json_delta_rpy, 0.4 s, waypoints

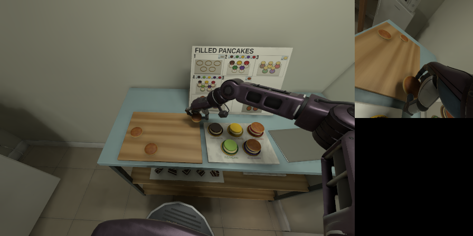R 500 41 58, 0 1 -100, 7 100 1, 25, tips 13 14 90, 13 65 91, 5 38 53, -8 36 47, -18 35 43. Base. Camera 125 20 506, 61 18 -78, 28 -96 0

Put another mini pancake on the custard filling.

{"arm": {"position": {"x": 6.3, "y": -94.4, "z": 0.1}, "rotation": {"roll": -0.1, "pitch": 0.2, "yaw": 0.0}, "grip": 0.13, "thumb": {"thumb_x": 0.2, "thumb_y": 4.6, "thumb_z": -0.7}, "index": {"index_x": 0.2, "index_y": -4.6, "index_z": -1.1}, "middle": {"middle_x": 0.0, "middle_y": 0.0, "middle_z": -0.1}, "ring": {"ring_x": 0.0, "ring_y": 0.1, "ring_z": -0.2}, "little": {"little_x": 0.2, "little_y": 0.0, "little_z": 0.0}}, "base": {"forward": 0.0, "left": -0.2, "turn_left": 0.0}}
